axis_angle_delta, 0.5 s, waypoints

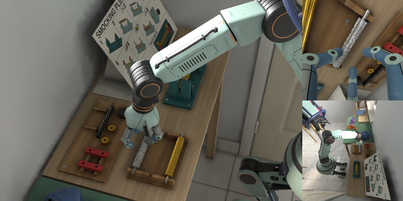R 477 231 73, 14 0 -99, 99 0 14, 43, tips 0 -29 147, 26 15 147, -26 15 147. Base. Camera 171 927 1051, 24 -64 -73, -95 -31 -4

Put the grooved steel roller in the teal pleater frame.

position: 0.0 -0.3 -5.0; rotation: -0.12 0.98 0.14 0.4; gripper: 4.3; thumb: 0.0 0.0 0.0; index: 0.0 0.0 0.0; middle: 0.0 0.0 0.0
base: 0.0 0.0 0.0
